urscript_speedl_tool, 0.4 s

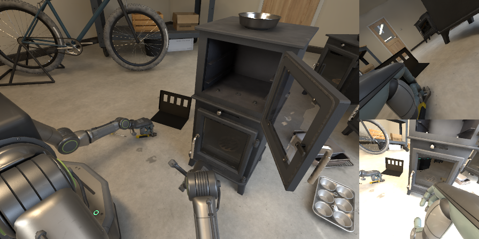R 50 625 461, -34 91 25, 58 0 81, 19, tips 20 30 128, 20 82 130, 7 52 88, -12 47 79, -26 46 71. L -174 897 1054, 29 93 23, -72 37 -58, 0, tips 25 -53 96, 21 -58 148, 7 -52 89, -12 -48 79, -27 -46 71. Camera 921, 2 59 81, 100 -3 0

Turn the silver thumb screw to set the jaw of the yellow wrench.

speedl(in_tool([0.000, 0.000, 0.000, 0.00, 0.00, 0.00]), a=5) # right
rq_move(213) # right
set_thumb([0.000, 0.000, 0.000]) # right
set_index([0.000, 0.000, 0.000]) # right
set_middle([0.000, 0.000, 0.000]) # right
set_ring([0.000, 0.000, 0.000]) # right
set_little([0.000, 0.000, 0.000]) # right
speedl(in_tool([0.005, -0.008, 0.006, 0.00, 0.00, 0.00]), a=5) # left
rq_move(255) # left
set_thumb([0.000, 0.000, 0.000]) # left
set_index([0.000, 0.000, 0.000]) # left
set_middle([0.000, 0.000, 0.000]) # left
set_ring([0.000, 0.000, 0.000]) # left
set_little([0.000, 0.000, 0.000]) # left
